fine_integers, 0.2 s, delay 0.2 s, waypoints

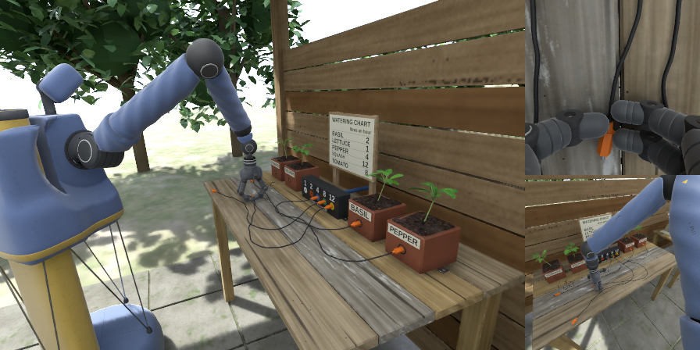R 508 -647 2, 0 1 -100, -66 75 1, 2, tips 0 -15 158, 15 8 159, -15 11 160. Base. Camera -627 -1304 524, 85 44 -29, 44 -89 -7
50843,-64739,217,11123,-29366,-135,179,0,-1488,15838,1517,771,15918,-1517,1112,16018,0,0,0

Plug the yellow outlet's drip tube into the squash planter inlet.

50791,-64752,1678,11063,-29356,-174,0,0,-1297,15819,1517,687,15982,-1517,709,15851,-2,3,-4
